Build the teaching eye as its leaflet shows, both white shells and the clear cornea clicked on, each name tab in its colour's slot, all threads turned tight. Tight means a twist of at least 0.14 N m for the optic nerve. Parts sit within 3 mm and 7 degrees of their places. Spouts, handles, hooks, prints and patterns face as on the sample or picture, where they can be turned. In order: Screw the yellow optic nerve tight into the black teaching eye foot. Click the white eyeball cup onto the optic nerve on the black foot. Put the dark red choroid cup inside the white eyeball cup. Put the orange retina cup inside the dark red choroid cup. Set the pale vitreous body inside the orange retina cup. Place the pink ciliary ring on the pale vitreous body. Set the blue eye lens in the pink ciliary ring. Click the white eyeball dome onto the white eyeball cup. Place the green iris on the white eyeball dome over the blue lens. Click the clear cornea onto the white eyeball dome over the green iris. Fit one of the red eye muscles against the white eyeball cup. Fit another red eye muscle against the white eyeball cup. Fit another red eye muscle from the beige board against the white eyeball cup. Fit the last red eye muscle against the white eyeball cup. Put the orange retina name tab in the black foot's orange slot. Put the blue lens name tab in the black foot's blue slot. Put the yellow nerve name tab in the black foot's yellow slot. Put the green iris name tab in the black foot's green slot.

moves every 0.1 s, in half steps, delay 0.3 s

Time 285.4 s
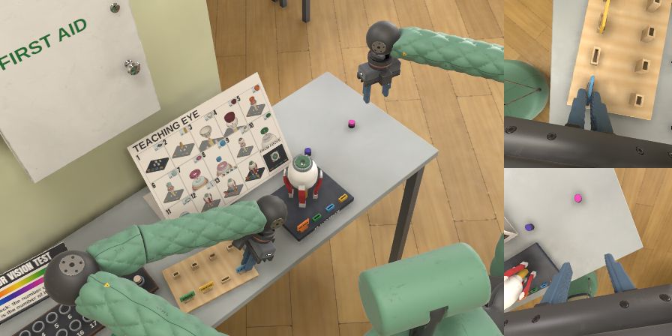C551 R568797547500600500593500537051e679748487 L468847439464591481454501589003e384762389

L500474498
L508456499e508476503
L519444504e517466512
L548448515500498500500
L579460526500494500500
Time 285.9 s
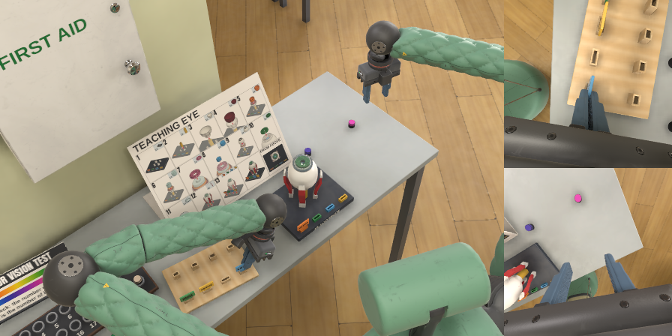C551 R568797547500600500593500537051e679748487 L468845439464591481454500589003e383761388

L598478537500492500500
L604492538500492500500e577484605
L606500536502494500500e585488604
L606500536502494500500e584496598
L604502538500492498500e585504592
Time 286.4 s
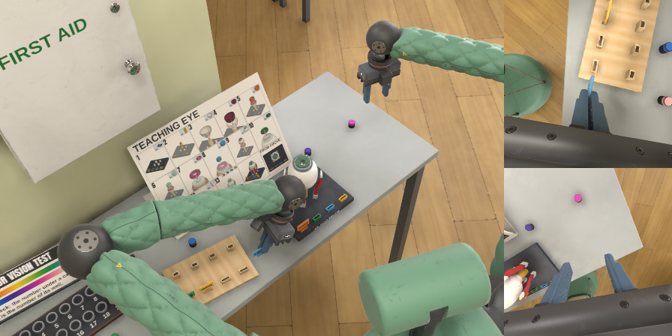C551 R568797547500600500593500537051e679748487 L483834445464591479450500587003e394752402

L603502546500492498500e589508588
L598502553502492498500e588510580
L590504561502492500500e586514574
L576502575502492500500e579518565
L561504588502492500500e572524557
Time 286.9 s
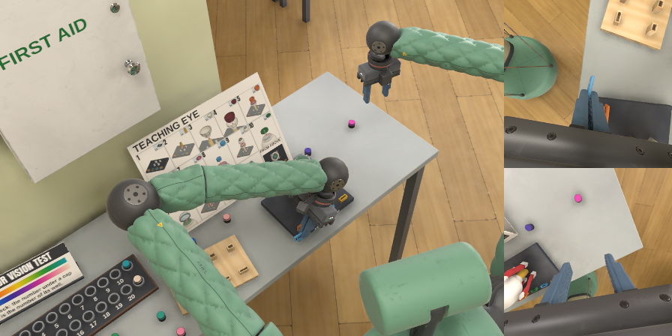C551 R568797547500600500593500537051e679748487 L512835457466591477445500583003e417749427

L539506593e559526546
L520512582500496500500e544528536
L510516557
L503518530
L499510510
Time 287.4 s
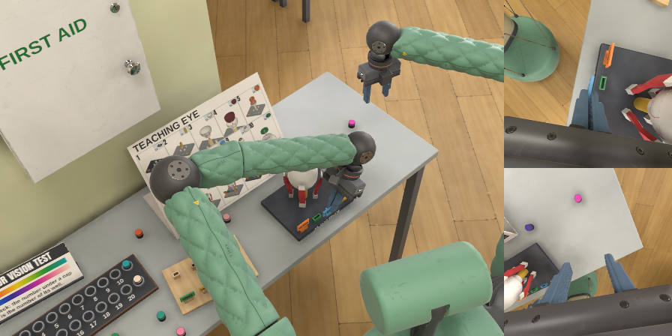C551 R568798547500600500593500537051e679748487 L531836478467591475439500579003e437752443

hold
hold
hold
hold
hold
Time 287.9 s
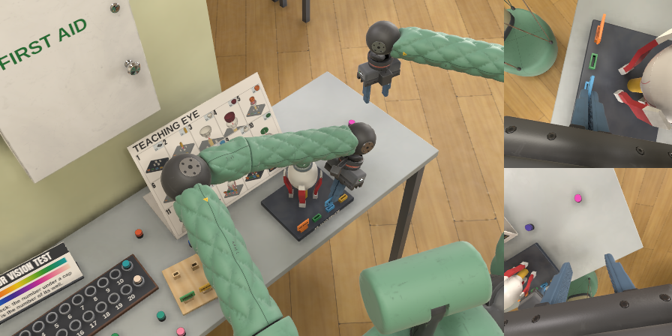C551 R568797546500600500593500537051e679748487 L532840487467591474438500579003e441756446

L498496498
hold
L498496496
hold
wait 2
L500502498
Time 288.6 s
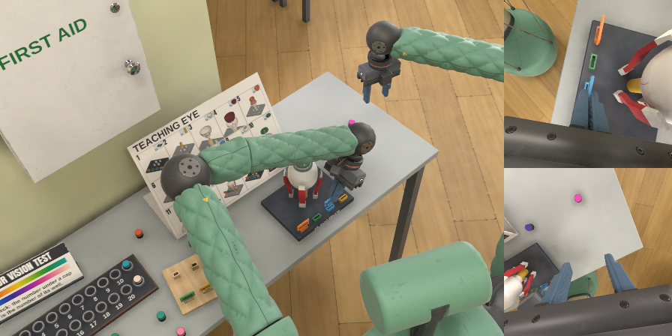C551 R568797547500600500593500537051e679748487 L532840487467591474438500579003e441755446

L500506498
L500510498502500498500
L500510496
L498510496
L498510498
L500510498
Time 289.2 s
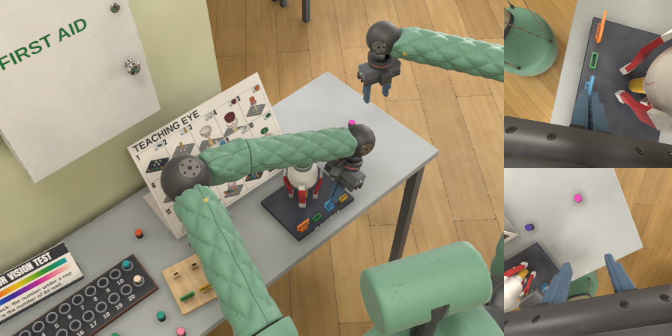C551 R568797547500600500593500537051e679748487 L532842487468591475438500579003e441757446

L500512498
hold
hold
L498498496
hold
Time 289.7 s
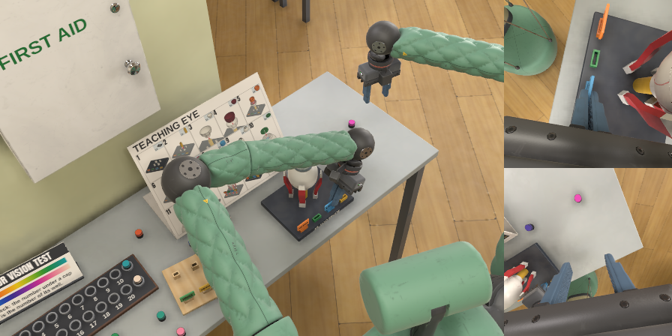C551 R568798547500600500593500537051e679748487 L532845487468591475438500579003e441759447

L500498498500500500511
hold
hold
hold
L498494496
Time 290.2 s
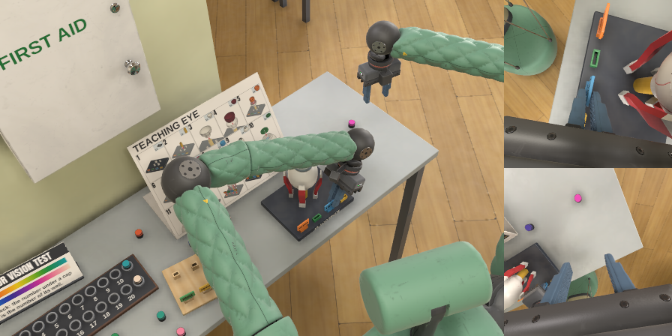C551 R568797547500600500593500537051e679748487 L532845487468592475438500579014e441759447

L498484496
L497468494e504488498
L488448483e493474487
L475432466500500500506
L454438442502502498500
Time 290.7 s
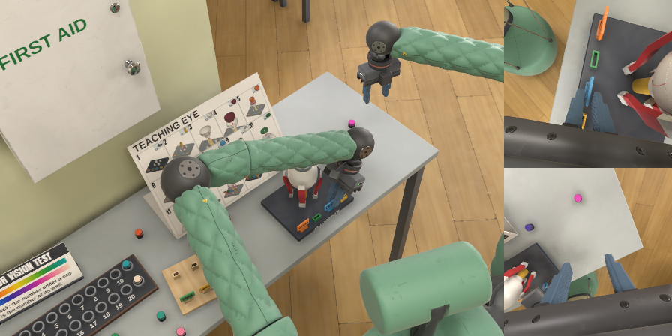C551 R568797547500600500593500537051e679748487 L532844487468591475438500579014e440759447

L440456423502504496500
L433478416501504494500e422492443
L433492414503504494500
L429500413504504496500
L427504415502504496500
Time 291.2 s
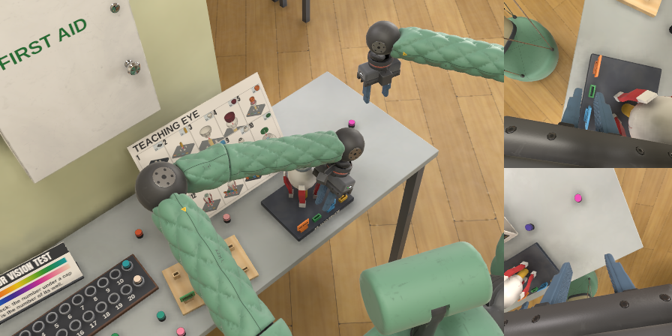C551 R568797546500600500593500537051e679748487 L521830473470592477440500580020e429750436

L422506421501504494500e416516422
L416506426501506494500
L413504432502506496500
L407504437504504496500
L402506443504504496500e416532386
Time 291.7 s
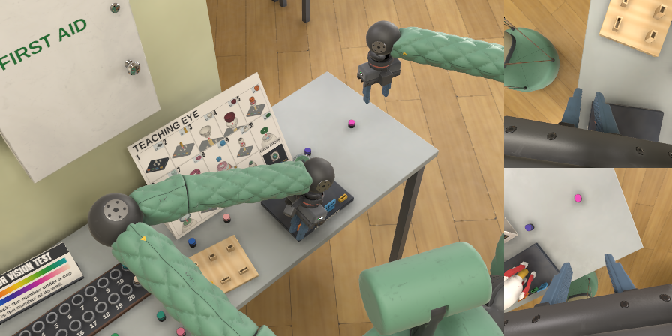C551 R568797547500600500593500537051e679748487 L502831451474595481443501582020e406750416

L399506450502506496500e424534381
L399504458502506496500e432538378
L394504462504506496500e435546368
L394506466504506496500e445548369
L392506468504504496500e455548368
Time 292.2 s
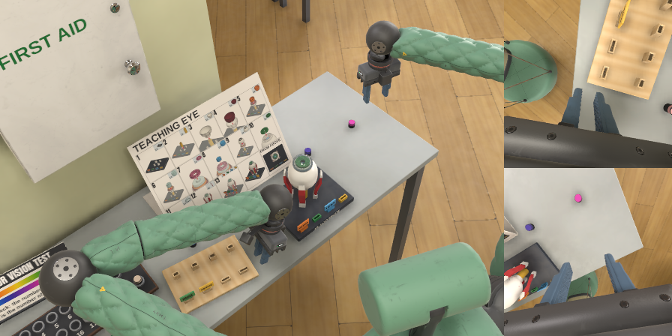C551 R568797546500600500593500537051e679748487 L476833436478596485448501585020e384757386

L401510470502504496500e466548381
L415514474502504498500e476544402
L442518482
L471516491
L492510497
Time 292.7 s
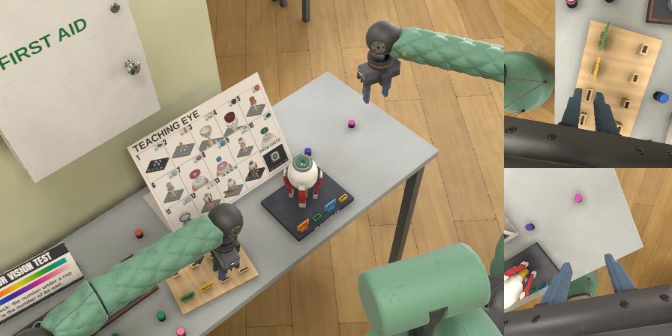C551 R567797546500600500593500537051e679748487 L449836427482598489452501588020e370769349

hold
hold
hold
hold
hold
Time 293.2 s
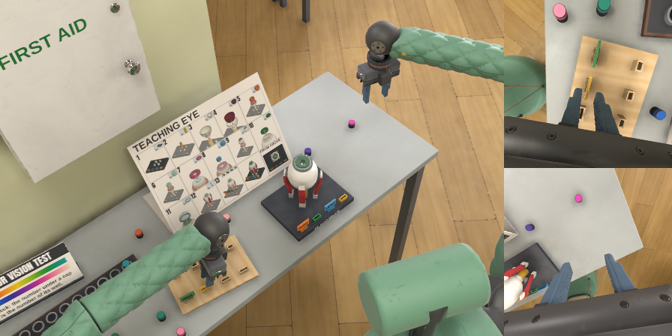C551 R567797547500600500593500537051e679748487 L443839426482598489452501588020e368774339

L502498500
L504498502
hold
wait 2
L500506498
L500516498
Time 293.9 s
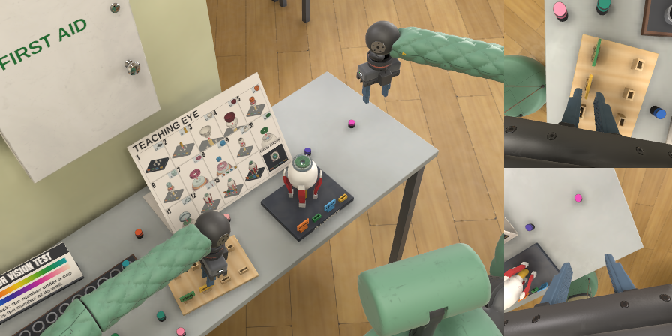C551 R567797546500600500593500537051e679748487 L443839426481598489452501588020e368774340

L500524498
L502530498498500500500
L502524498
L502516498
hold
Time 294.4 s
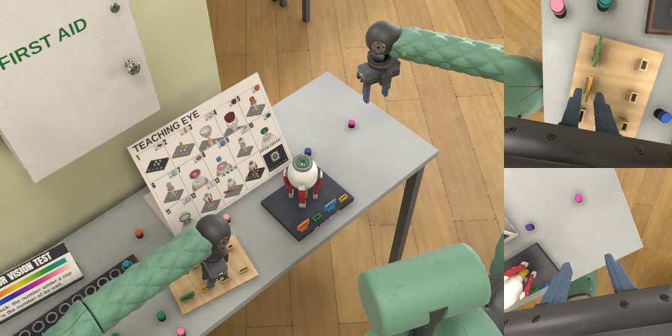C551 R567797546500600500593500537051e679748487 L443844426481598489452501588020e368776340

hold
L500496498500502500480
hold
hold
L502498500
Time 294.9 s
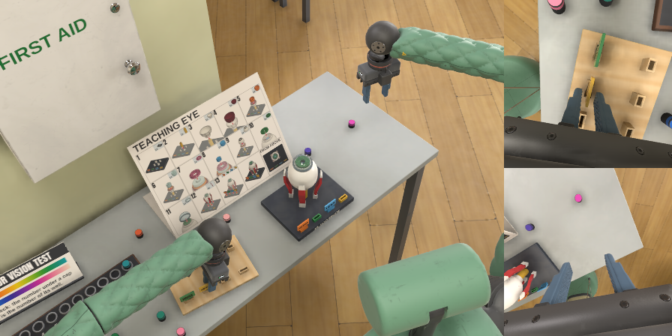C551 R567797546500600500593500537051e679748487 L443847426481598488452502588020e368777341

hold
hold
hold
L502490498
L502478498
L506458499e503480508
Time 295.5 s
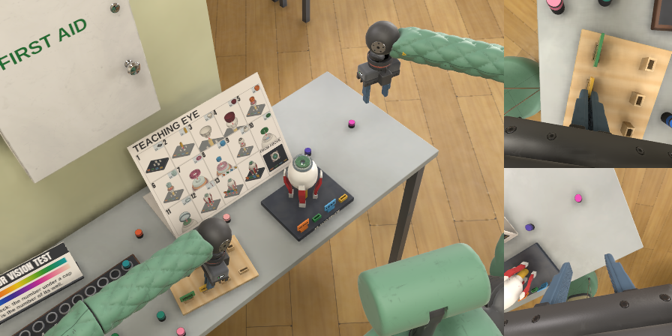C551 R567797546500600500593500537051e679748487 L443847426481598488453502588003e368777341

L514442503e506472518
L543442512500498500500e511464551
L573454523500496500500e519456587
L593468531e527452614
L600482532500496500500e534458621
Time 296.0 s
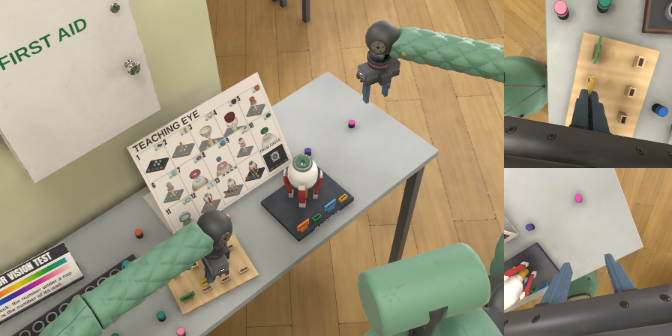C551 R567797546500600500593500537051e679748487 L445838426481598488453502588003e369774341

L604490532502496500500e543464626
L604494532502496500500e546468624
L604494534502494498500e557474625
L600494538500494498500e560478621
L597496543500496498500e565482614
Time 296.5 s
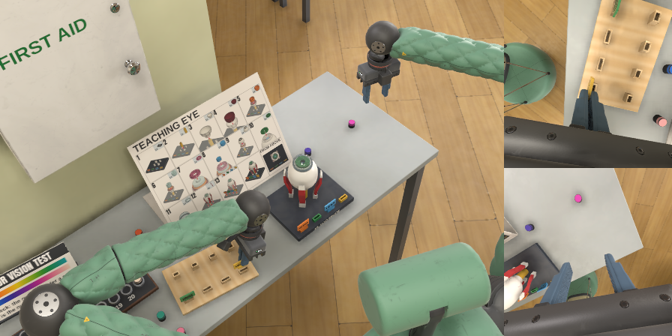C551 R567798547500600500593500537051e679748487 L471832435481597488450501587003e376761369

L595496549502496500500e569486612
L590496553502496500500e570490604
L590496559502496498500e576492599
L585496564502494498500
L581494566
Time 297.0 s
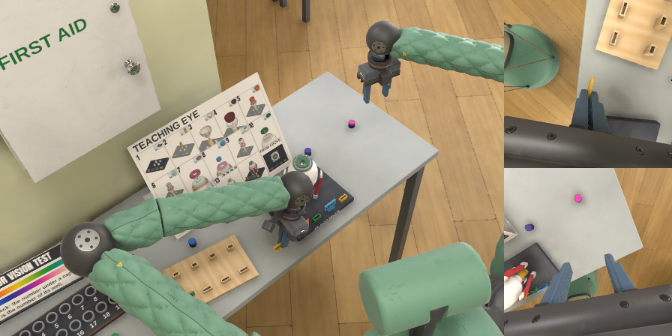C551 R568797547500600500593500537051e679748487 L497831448482598487446501584003e393754400

L575494571502496500500
L574496577502496500500e578504575
L570496580502494500500e575504567
L568496580e575510563
L566502580502496500500e577518563
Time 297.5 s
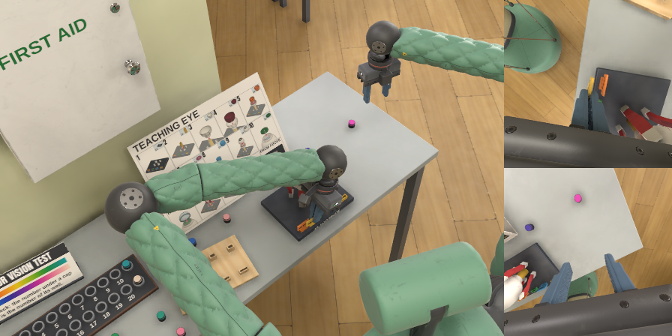C551 R568797547500600500593500537051e679748487 L519831467483598487442501582003e413752424

L564510576502496498500e576522559
L557524569502496498500
L544536556
L525536534502498500500
L509526511
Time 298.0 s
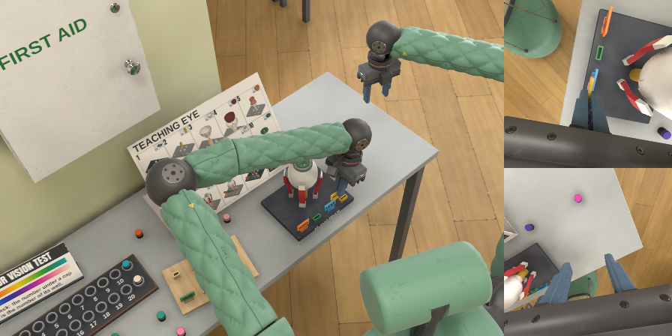C551 R568797547500600500593500537051e679748487 L538832489484598486439501579003e434752441

L500512500
hold
hold
hold
hold
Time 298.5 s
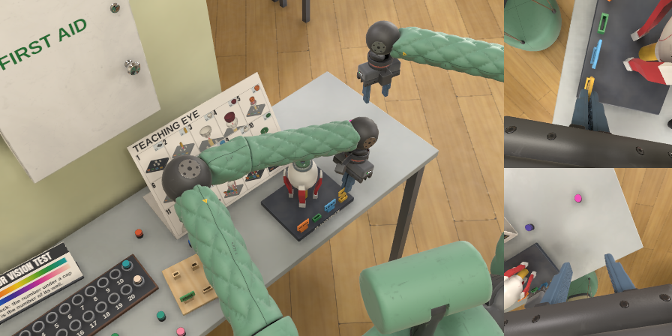C551 R568797546500600500593500537051e679748487 L543840495484598487438500578003e441758447

hold
L498498496
L496498496
hold
hold
hold
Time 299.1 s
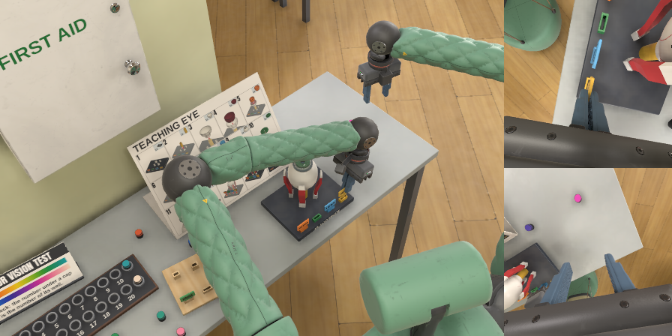C551 R568797547500600500593500537051e679748487 L543840495484598487438500578003e441758447

L500500496
L500506496
L500510498
L500510498
L498510498
L498510498
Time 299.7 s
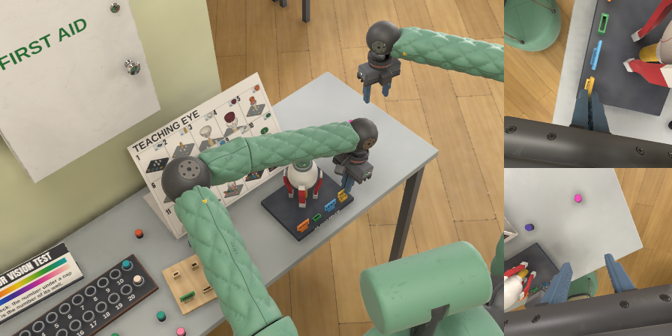C551 R568797547500600500593500537051e679748487 L542841495484598487438500578003e441759447

L500510498
L500508498e509508507
L500504496
hold
hold
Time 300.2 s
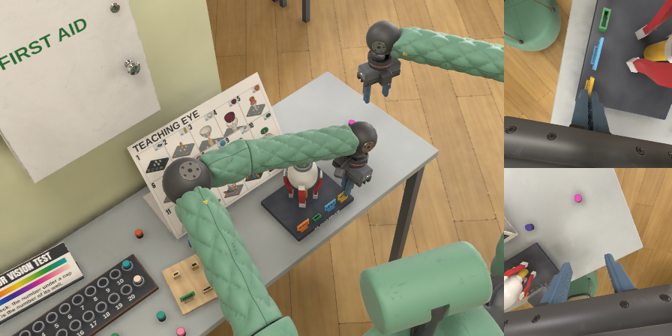C551 R568797547500600500593500537051e679748487 L542844495484598487438500578003e441761448

hold
L498498498
hold
hold
hold
hold
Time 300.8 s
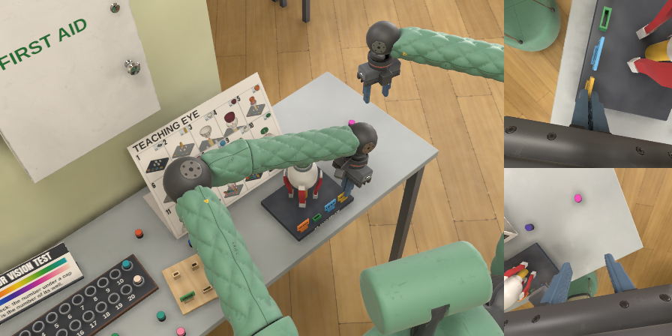C551 R568797547500600500593500537051e679748487 L542845495484598487438500578003e441760448

hold
hold
hold
L500498498500500500511
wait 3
L498492496
L498484496
L497474492502500500500
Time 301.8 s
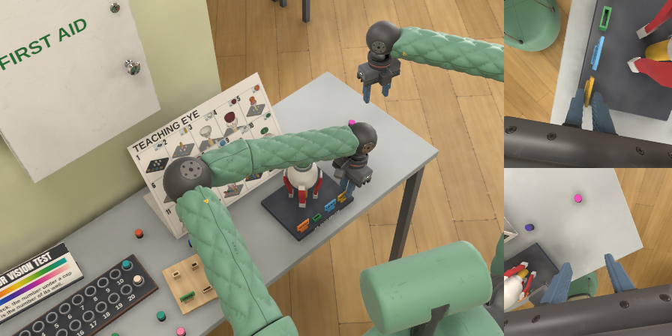C551 R568797547500600500593500537051e679748487 L542845495484598487438500578014e441761448

L488460475
L473452454502502498506
L459460430503502494500e438484458
L449476415505502489500e420494448
L441488409505504487500e408506439
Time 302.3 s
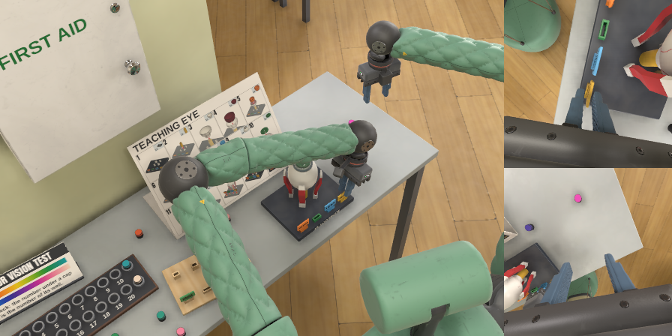C551 R568798547500600500593500537051e679748487 L541839492484598488438500579014e439758446

L437496414507504487500
L430500420507504487500
L423500427505504489500
L417500432505504487500e404526407
L413500436507504487500
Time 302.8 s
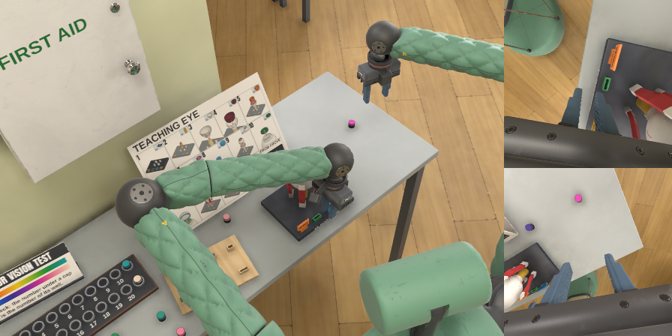C551 R568797546500600500593500537051e679748487 L526835470494600494441501581020e417755430

L410498443507504487500
L406498445507504487500e409542376
L407500449507504487500e419540369
L405500449507504489500e424544361
L407500453507504489500e436550360
